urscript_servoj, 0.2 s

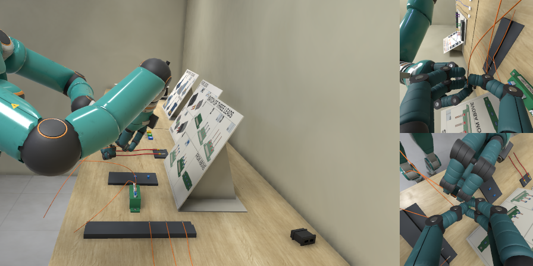R joints 70 42 -35 99 95 -91 1, 447 -36 167, -20 53 -83, 52 77 37, 0, tips 0 -5 145, 12 5 146, -12 3 145. L joints 61 58 -67 129 6 -20 54, 417 -44 165, 40 -88 -25, -3 25 -97, 4, tips 0 11 129, 12 -10 131, -12 -10 131. Torso joints 451. Base. Camera 421 -1020 435, 21 95 -22, 98 -19 9
servoj([1.2181, 0.7305, -0.6127, 1.7203, 1.6566, -1.5962, 0.0239]) # right
rq_move(255) # right
set_thumb([0.000, -0.005, 0.145]) # right
set_index([0.012, 0.005, 0.146]) # right
set_middle([-0.012, 0.003, 0.145]) # right
servoj([1.0663, 1.0054, -1.1650, 2.2546, 0.1014, -0.3567, 0.9418]) # left
rq_move(247) # left
set_thumb([0.000, 0.011, 0.129]) # left
set_index([0.012, -0.010, 0.131]) # left
set_middle([-0.012, -0.010, 0.131]) # left
set_torso([0.451])
set_base([0.000, 0.000, 0.0000])

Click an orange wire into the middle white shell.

set_thumb([0.000, 0.001, 0.142]) # right
set_index([0.012, -0.001, 0.144]) # right
set_middle([-0.012, 0.000, 0.143]) # right
servoj([1.0654, 1.0055, -1.1644, 2.2547, 0.1009, -0.3564, 0.9419]) # left
rq_move(254) # left
set_thumb([0.000, 0.007, 0.129]) # left
set_index([0.012, -0.005, 0.131]) # left
set_middle([-0.012, -0.005, 0.131]) # left
